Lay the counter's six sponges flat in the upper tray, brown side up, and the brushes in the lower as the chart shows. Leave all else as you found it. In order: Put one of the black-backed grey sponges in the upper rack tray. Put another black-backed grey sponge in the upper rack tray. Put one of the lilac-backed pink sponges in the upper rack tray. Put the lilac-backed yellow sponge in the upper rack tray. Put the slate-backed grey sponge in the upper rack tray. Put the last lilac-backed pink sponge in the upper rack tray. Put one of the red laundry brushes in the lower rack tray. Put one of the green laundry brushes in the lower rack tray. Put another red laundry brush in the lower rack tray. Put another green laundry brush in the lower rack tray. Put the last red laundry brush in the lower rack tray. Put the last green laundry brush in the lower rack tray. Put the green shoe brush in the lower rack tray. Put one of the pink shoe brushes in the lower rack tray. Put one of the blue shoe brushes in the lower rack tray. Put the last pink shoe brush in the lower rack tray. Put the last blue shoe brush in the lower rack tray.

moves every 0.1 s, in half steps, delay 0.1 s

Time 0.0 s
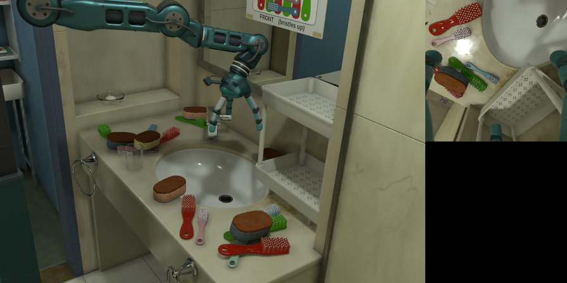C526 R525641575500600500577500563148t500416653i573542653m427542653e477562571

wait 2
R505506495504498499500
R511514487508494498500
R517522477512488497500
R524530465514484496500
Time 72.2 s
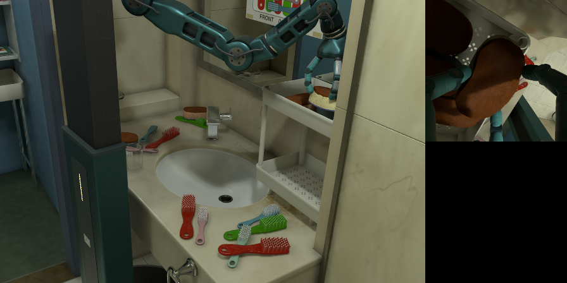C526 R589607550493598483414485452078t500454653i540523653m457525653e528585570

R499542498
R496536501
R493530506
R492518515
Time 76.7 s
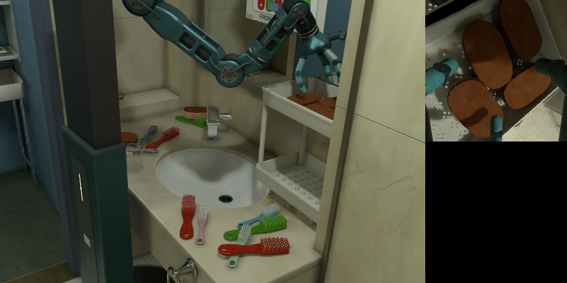C526 R592608579536588470456487411111t500436653i555532653m445532652e521604587

R499492575496462485500
R495490582500462485500
R488488588505464486500
R482488586507468488500
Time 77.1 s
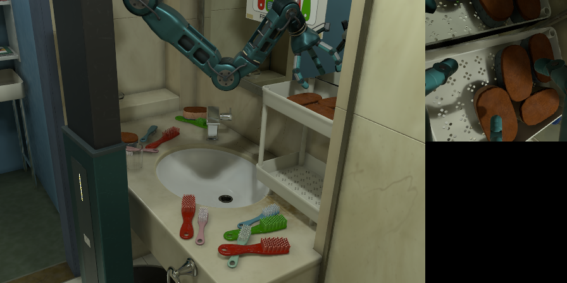C526 R593606595554582480482488402111t500436653i555532653m445532652e518608593

R476490581506472490500
R471494578506476492500
R469496577504478493500
R467502571503482495500
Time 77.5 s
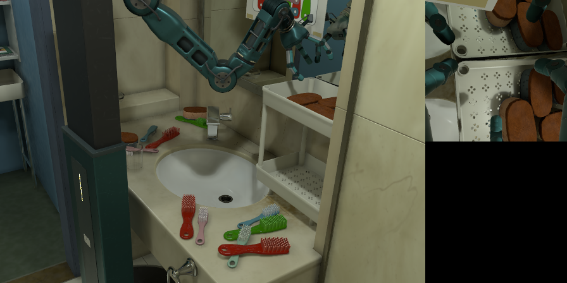C526 R588604614563577496503492400111t500436653i555532653m445532652e515612598

R464508568501484498500
R461516564502486499500
R460520560502486501500
R458522559501486504500
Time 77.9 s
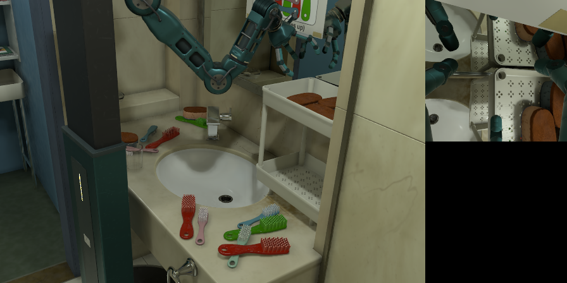C526 R580605629565576505515493401111t500436653i555532653m445532652e510616605

R457526557501486504500
R457528555499486504500
R456528553499486504500
R454526554499486504500
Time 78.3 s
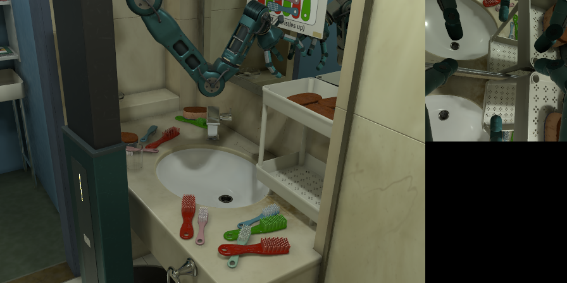C526 R571611642562577512526494404111t500436653i555532653m445532652e504620610

R454528554497486505500
R455528556497484505500
R455528556497482505500
R453528556495482505500
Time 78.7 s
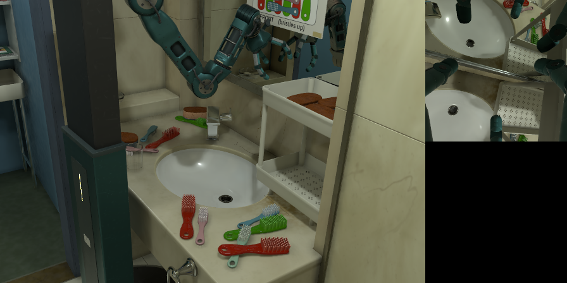C526 R561617654558579517536493407111t500436653i555532653m445532652e498623614

R453528556495482503500
R455526556495482503500
R455526556495482503500
R453526558493480504500
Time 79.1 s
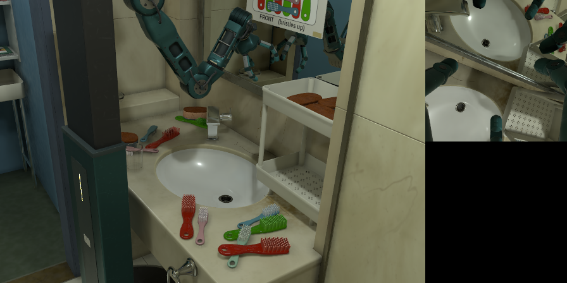C526 R551623667554582521548491413111t500436653i555532653m445532652e492625619

R453526558493478504500
R455524558492478502500
R455524556492480502500
R455524558490478503500
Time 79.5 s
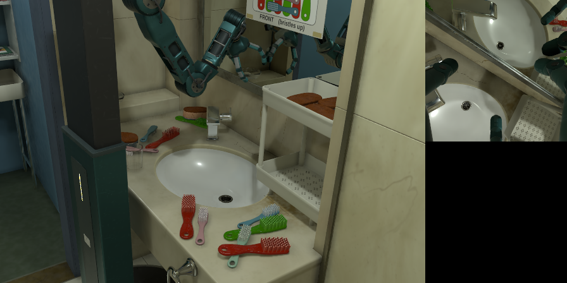C526 R541629679548584524561487422111t500436653i555532653m445532652e488626624

R455524558490478501500
R457524557490478501500
R460522552492478500500
R473512532496486499500
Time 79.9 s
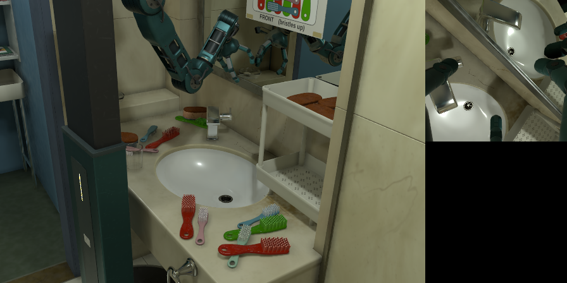C526 R531634692544586525573482434111t500436653i555532653m445532652e485625630

R490502511
hold
hold
hold
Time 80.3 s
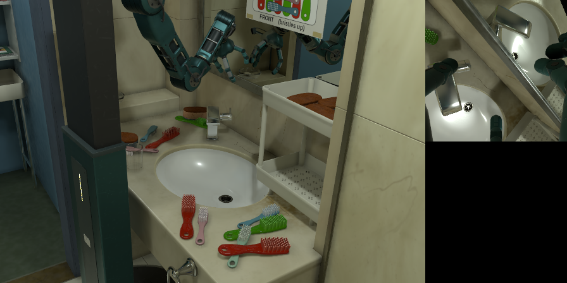C526 R528636696543587526577480439111t500436653i555532653m445532652e484624632

hold
R487508520496490499500
R472516543491482498500
R461520556488476495500
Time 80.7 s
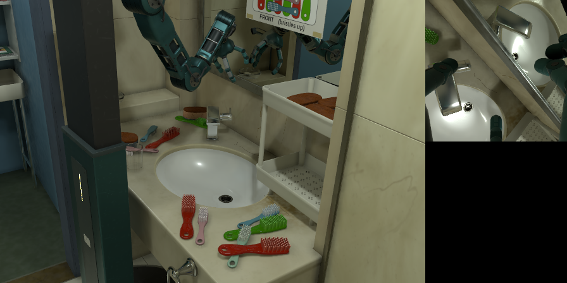C526 R527636698542587526579480442111t500436653i555532653m445532652e483624633

R456522561486474495500
R455522564486472493500
R455520564485468492500
R455520564483464492500
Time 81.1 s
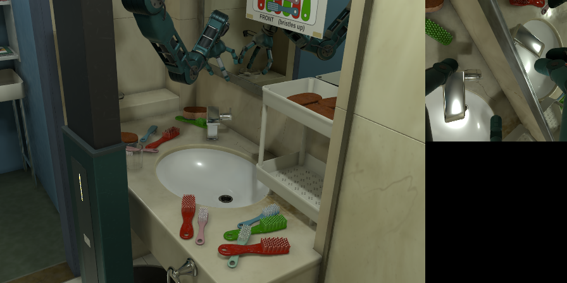C526 R518641711541588525587471460111t500436653i555532653m445532652e481620642

R456522561481464491500
R461522556481464491500
R466522551483464490500
R474520540483466492500
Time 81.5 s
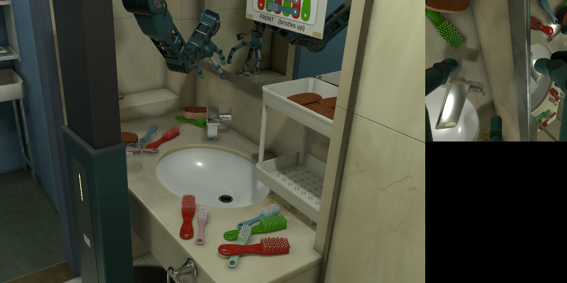C526 R509646724540589523592461489111t500436653i555532653m445532652e478613653

R477520531484468494500
R482518524484468494500
R483520521482466495500
R480522520479458493500
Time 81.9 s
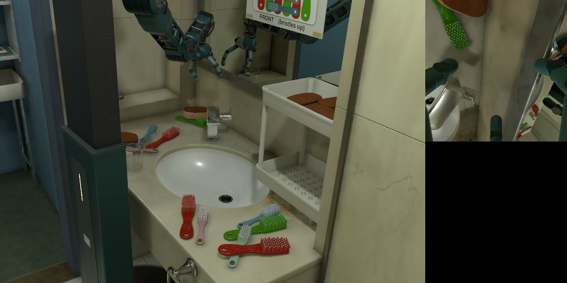C526 R504650731540589522588456517111t500436653i555532653m445532652e475606661

R477526516479450493500
R476528511478446494500
R476528504478442494500
R475528499478440496500
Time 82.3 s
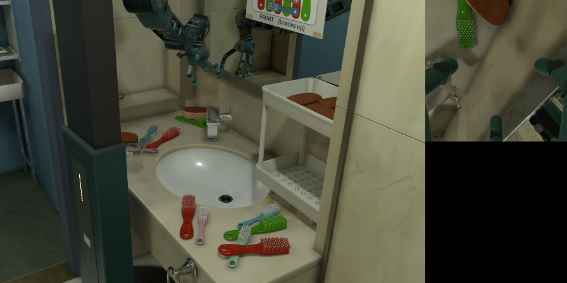C526 R499656735537591521573458553111t500436653i555532653m445532652e473596668

R476528494481440497500
R475526490483438498500
R474528486484438500500
R474532480484438500500
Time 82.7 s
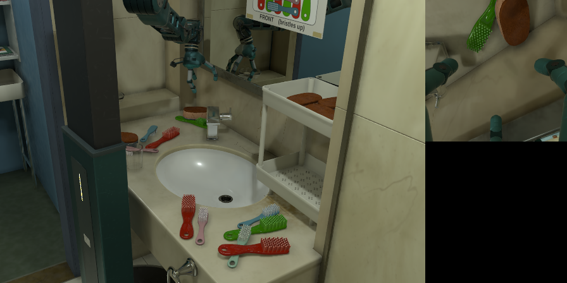C526 R493662734529593523539467586111t500436653i555532653m445532652e470591672

R471536477484438502500
R470538475486438504500
R469538475489440505500
R467538470491440506500
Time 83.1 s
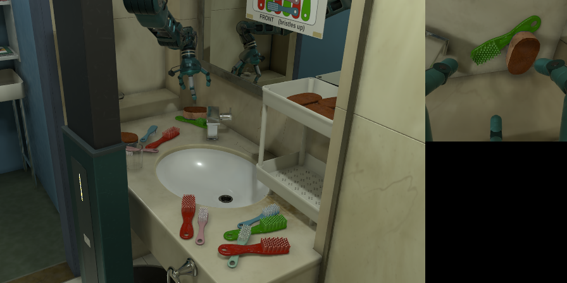C526 R487670729517596523496478597111t500436653i555532653m445532652e466597670

R465536464494438508500
R466536457496438507500
R463534454498438509500
R462532450500438508500
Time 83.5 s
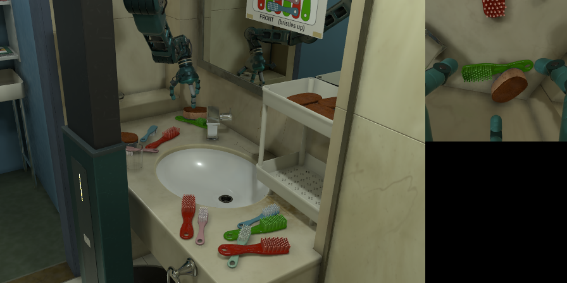C526 R479678722501598522453481586111t500436653i555532653m445532652e462611659

R461530448502438506500
R463528446503440505500
R465526447505444505500
R472520456505454503500
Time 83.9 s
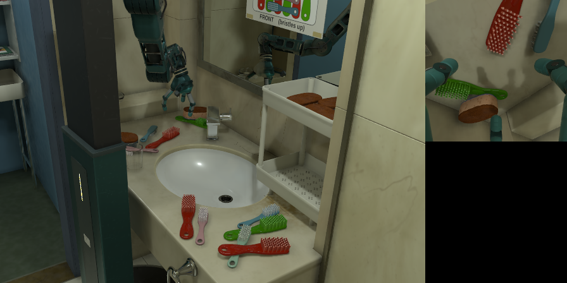C526 R470685711486597520421477556111t500436653i555532653m445532652e458624643

R479514468504466501500
R489508482502482501500
hold
hold
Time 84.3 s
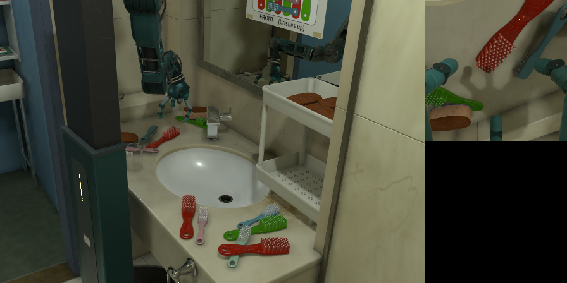C526 R466688703480596518409475533111t500436653i555532653m445532652e456630633

R501500502500500500500
hold
B497500500
B488500500
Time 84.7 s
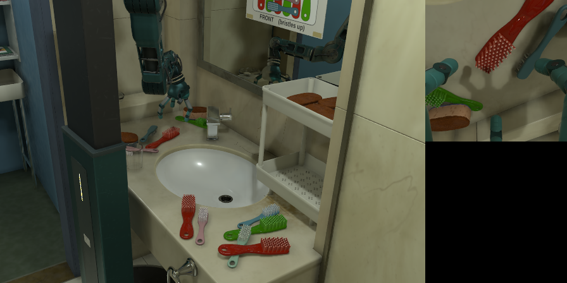C526 R466688703480596518409475533111t500436653i555532653m445532652e456630633

B474500500
B461500500
B451500500
B444500500
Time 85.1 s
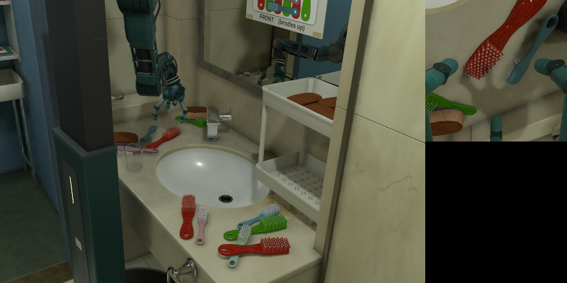C526 R459688698479596518409474533111t500436653i555532653m445532652e449630627

B439500500
R500500500 B438500500
B440500500
B445500501
